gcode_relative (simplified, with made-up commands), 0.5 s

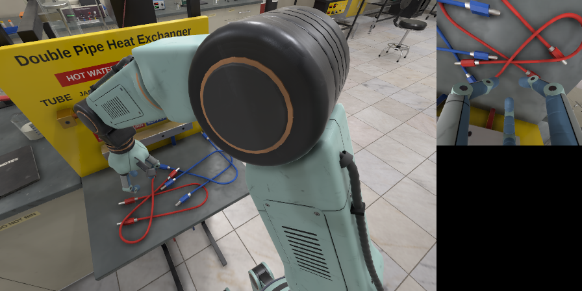R 441 197 981, 5 -1 -100, 15 99 0, 40, tips 0 -29 147, 24 14 146, -24 14 146. Base. Head -31 46. Camera 44 169 1462, 59 -36 -72, -52 -86 0

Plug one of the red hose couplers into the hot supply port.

G91 G1 X38.1 Y-8.9 Z2.4 A-3.2 B-11.8 C0.7 S38.7
M100 (index) -1.2 -0.2 0.1
